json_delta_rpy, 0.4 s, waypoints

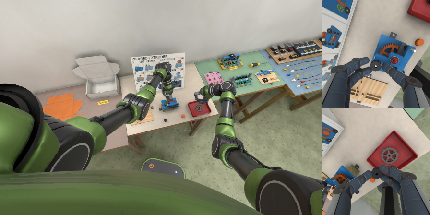R 621 -144 133, 5 20 -98, -23 -95 -21, 16, tips 0 -18 145, 12 15 147, -12 16 146. L 608 85 117, 1 1 -100, -75 -66 -2, 24, tips 0 22 145, 12 -24 147, -12 -16 144. Base. Head 13 63. Camera 98 13 961, 44 10 -89, 22 -98 0

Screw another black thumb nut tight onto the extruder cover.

{"right": {"position": {"x": -6.7, "y": 19.2, "z": 9.0}, "rotation": {"roll": -1.9, "pitch": -1.0, "yaw": 8.4}, "grip": 0.01, "thumb": {"thumb_x": 0.0, "thumb_y": 7.4, "thumb_z": -1.9}, "index": {"index_x": 0.0, "index_y": -5.8, "index_z": -2.0}, "middle": {"middle_x": 0.0, "middle_y": -7.3, "middle_z": -2.5}}, "left": {"position": {"x": -7.7, "y": 8.9, "z": 17.6}, "rotation": {"roll": -1.1, "pitch": -0.6, "yaw": 5.2}, "grip": 0.18, "thumb": {"thumb_x": 0.0, "thumb_y": 0.1, "thumb_z": -0.3}, "index": {"index_x": 0.0, "index_y": -0.1, "index_z": -0.1}, "middle": {"middle_x": 0.0, "middle_y": 2.3, "middle_z": -0.3}}, "base": {"forward": -0.1, "left": -0.1, "turn_left": 0.0}}
